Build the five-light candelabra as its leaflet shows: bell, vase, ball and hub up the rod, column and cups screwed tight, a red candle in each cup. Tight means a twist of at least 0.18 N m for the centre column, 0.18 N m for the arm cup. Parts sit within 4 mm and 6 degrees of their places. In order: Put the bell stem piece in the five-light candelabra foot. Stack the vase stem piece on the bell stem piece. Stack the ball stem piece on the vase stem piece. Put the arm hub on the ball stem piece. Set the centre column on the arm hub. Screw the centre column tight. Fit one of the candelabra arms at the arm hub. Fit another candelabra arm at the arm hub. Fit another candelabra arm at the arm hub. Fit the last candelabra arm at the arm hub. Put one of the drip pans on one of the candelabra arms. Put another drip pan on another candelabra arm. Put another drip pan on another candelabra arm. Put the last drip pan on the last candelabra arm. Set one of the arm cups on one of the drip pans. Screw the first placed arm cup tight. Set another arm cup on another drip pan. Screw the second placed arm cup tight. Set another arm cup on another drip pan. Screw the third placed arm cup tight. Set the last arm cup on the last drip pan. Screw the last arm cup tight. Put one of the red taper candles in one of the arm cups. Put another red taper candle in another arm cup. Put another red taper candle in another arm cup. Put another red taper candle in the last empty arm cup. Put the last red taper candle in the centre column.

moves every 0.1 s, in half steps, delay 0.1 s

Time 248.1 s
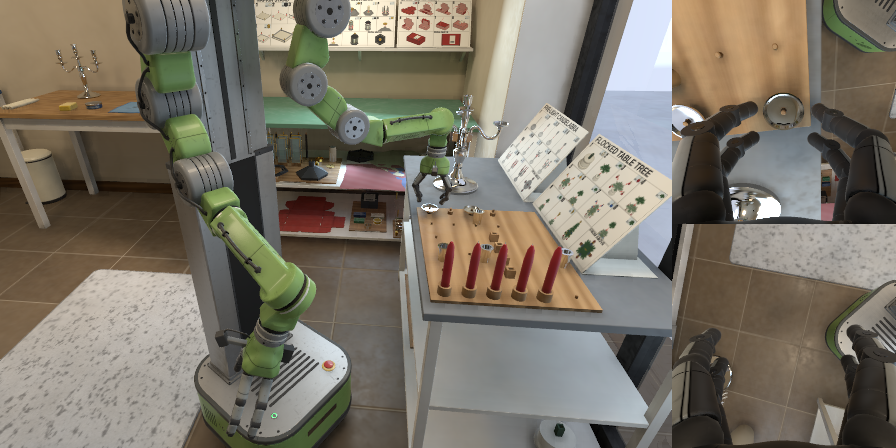C530 R458670374463592487485508599126t518426647i518574647m482574647r482426647e434584435 L580651552500600500403500525055t518536647i518465647m482464647r482536647e509580523

hold
hold
L500500502
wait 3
L498510500
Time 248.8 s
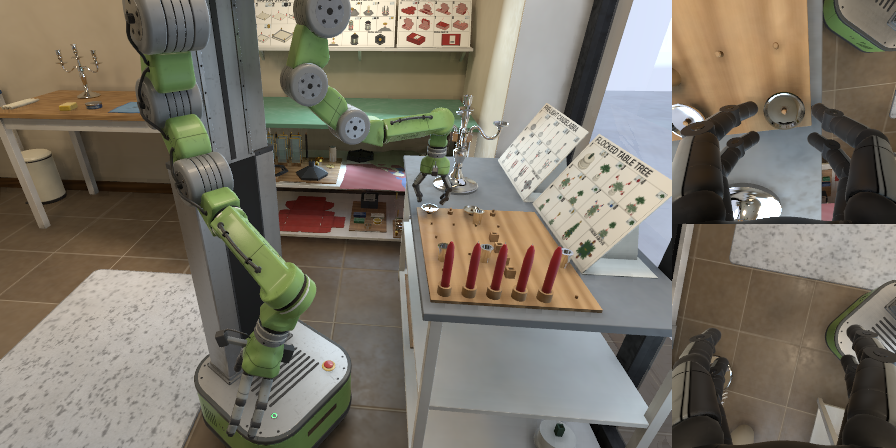C530 R458670374463592487485508599126t518426647i518574647m482574647r482426647e434584435 L580651553500600500403500525055t518536647i518465647m482464647r482536647e509580523

L498524500
L498538500
L498540500
L496528500
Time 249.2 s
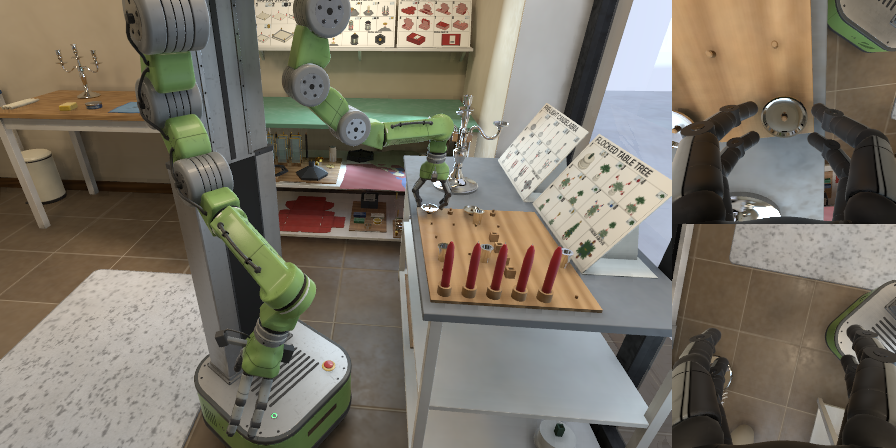C530 R458670374463592487485508599126t518426647i518574647m482574647r482426647e434584435 L580657553499600500403499525055t518536647i518465647m482464647r482536647e510581524

L496510500500500498500
L498498502
Lt500497500i500503500m500503500r500497500
Lt500491500i500509500m500509500r500491500
